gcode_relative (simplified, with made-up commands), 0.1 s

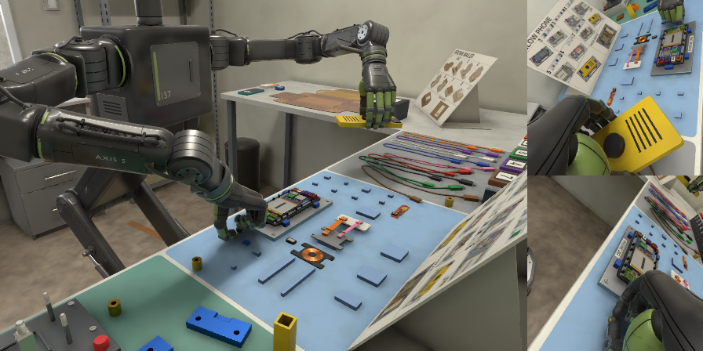R 432 -215 0, 0 0 -100, 18 98 0, 0, tips 18 35 106, 19 56 107, 7 43 73, -10 40 65, -21 39 59. L 525 229 145, -2 -1 -100, -53 85 0, 67, tips 15 -7 124, 21 -90 125, 4 -90 125, -12 -90 121, -27 -85 109. Base. Camera 784 -699 388, -48 78 -40, 85 52 1

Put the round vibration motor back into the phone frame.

T1 M100 (thumb) -0.8 1.1 0.2
T1 M100 (index) -0.7 -0.9 0.6
T1 M100 (middle) 0.0 0.1 -1.6
T1 M100 (ring) 0.0 0.0 -1.3
T1 M100 (little) 0.0 -0.1 -1.7
T2 G91 G1 X0.0 Y0.0 Z0.0 A0.0 B0.0 C0.0 S52.3
